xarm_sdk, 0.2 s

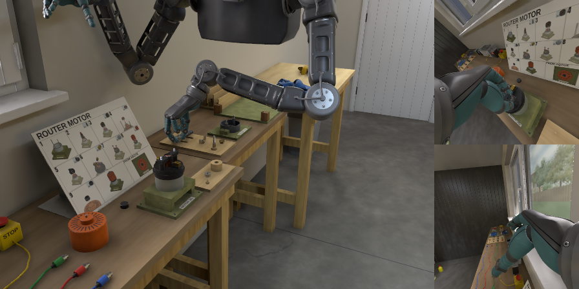R 475 -318 1425, 56 55 -62, 83 -40 39, 96, tips 15 -12 123, 21 106 124, 4 106 125, -13 107 122. L 330 -82 1053, 0 -1 -100, -86 51 0, 13, tips 15 -31 125, 24 -59 125, 6 -58 125, -10 -42 56. Base. Camera 1327 596 1548, -81 -43 -40, -47 88 -1
right.set_servo_cartesian([475.0, -317.8, 1425.3, 147.5, -42.9, 87.7])
right.set_gripper_position(850)
right.move_thumb(15.0, -12.0, 123.1)
right.move_index(21.1, 105.7, 124.2)
right.move_middle(4.0, 106.3, 125.3)
right.move_ring(-12.5, 106.7, 121.6)
left.set_servo_cartesian([329.5, -81.8, 1053.1, -179.8, -0.4, -120.6])
left.set_gripper_position(117)
left.move_thumb(15.3, -30.7, 124.5)
left.move_index(24.0, -59.4, 125.4)
left.move_middle(5.8, -58.4, 125.3)
left.move_ring(-9.8, -42.1, 55.8)
base.move(0.0, 0.0, 0.0)

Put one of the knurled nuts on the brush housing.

right.set_servo_cartesian([475.0, -317.9, 1425.4, 147.5, -42.9, 87.7])
right.move_thumb(14.9, -12.0, 123.1)
left.set_servo_cartesian([344.9, -82.6, 1052.1, -179.5, 0.0, -111.1])
left.set_gripper_position(0)
left.move_thumb(17.3, -45.7, 120.5)
left.move_index(22.0, -51.4, 122.4)
left.move_middle(5.4, -50.9, 122.0)
left.move_ring(-9.8, -43.1, 55.8)
